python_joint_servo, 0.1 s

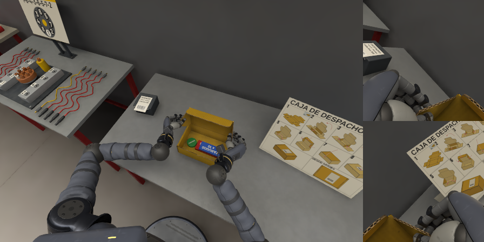R joints 33 19 -44 117 -22 -84 129, 611 -90 987, 81 45 -38, 49 -87 0, 0, tips 17 42 124, 22 55 126, 4 56 123, -13 64 121, -28 53 109. L joints 51 41 -67 121 -8 -87 154, 606 150 986, 82 -43 -38, -46 -89 0, 0, tips 16 -42 123, 21 -56 126, 4 -56 124, -13 -64 121, -27 -54 109. Torso joints 654. Base. Camera 191 -113 1702, 47 31 -83, 44 -89 -8
right.servo_j([0.569, 0.329, -0.776, 2.037, -0.387, -1.463, 2.258])
right.gripper.move(0.000)
right.move_thumb(0.017, 0.042, 0.124)
right.move_index(0.022, 0.055, 0.126)
right.move_middle(0.004, 0.056, 0.123)
right.move_ring(-0.013, 0.064, 0.121)
right.move_little(-0.028, 0.053, 0.109)
left.servo_j([0.897, 0.715, -1.164, 2.113, -0.137, -1.519, 2.682])
left.gripper.move(0.000)
left.move_thumb(0.016, -0.042, 0.123)
left.move_index(0.021, -0.056, 0.126)
left.move_middle(0.004, -0.056, 0.124)
left.move_ring(-0.013, -0.064, 0.121)
left.move_little(-0.027, -0.054, 0.109)
torso.move(0.654)
base.move(0.000, 0.000, 0.000)

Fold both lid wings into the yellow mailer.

right.servo_j([0.553, 0.280, -0.814, 2.021, -0.480, -1.490, 2.302])
right.move_thumb(0.017, 0.054, 0.118)
right.move_index(0.020, 0.042, 0.121)
right.move_middle(0.004, 0.055, 0.123)
left.servo_j([0.844, 0.638, -1.150, 2.101, -0.238, -1.587, 2.687])
left.move_thumb(0.017, -0.053, 0.119)
left.move_index(0.020, -0.045, 0.122)
left.move_middle(0.005, -0.056, 0.124)
torso.move(0.655)
